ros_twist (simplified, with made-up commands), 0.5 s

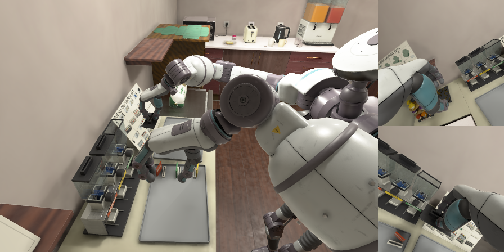R 749 -331 314, 5 -4 -100, 96 -29 6, 9, tips 21 44 153, 33 74 155, 9 73 155. L 716 187 492, 16 -3 -99, -97 20 -16, 50, tips 21 -23 153, 34 -93 154, 9 -93 154. Base. Camera 727 517 867, -15 -79 -59, -98 18 1

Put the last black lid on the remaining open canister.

right_twist: {linear: {x: 0.187, y: 0.099, z: 0.106}, angular: {x: -0.03, y: -0.03, z: 0.08}}
right_gripper: {position: 0.000}
right_thumb: {thumb_x: 0.000, thumb_y: 0.000, thumb_z: 0.000}
right_index: {index_x: 0.000, index_y: 0.000, index_z: 0.000}
right_middle: {middle_x: 0.000, middle_y: 0.000, middle_z: 0.000}
left_twist: {linear: {x: 0.000, y: 0.000, z: 0.000}, angular: {x: 0.00, y: 0.00, z: 0.00}}
left_gripper: {position: 0.050}
left_thumb: {thumb_x: 0.000, thumb_y: 0.000, thumb_z: 0.000}
left_index: {index_x: 0.000, index_y: 0.000, index_z: 0.000}
left_middle: {middle_x: 0.000, middle_y: 0.000, middle_z: 0.000}
cmd_vel: {linear: {x: 0.000, y: 0.000}, angular: {z: 0.000}}
